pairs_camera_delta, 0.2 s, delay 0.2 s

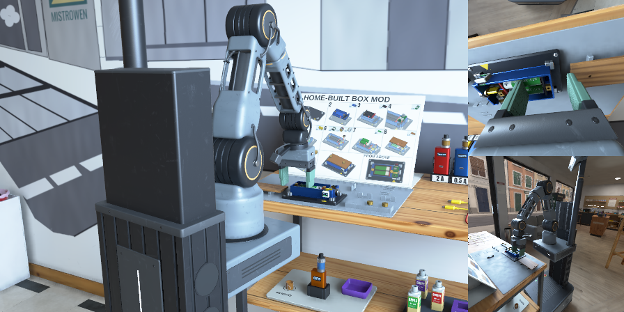R 184 74 1430, 7 96 26, -86 -7 50, 69. Base. Camera 1281, -3 -98 -21

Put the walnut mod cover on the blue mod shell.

position x=-20 y=-42 z=+3 rotation rx=-0.9 ry=-17.3 rz=-3.3 grip=+7 | base forward=+0 left=+0 turn_left=+0.0
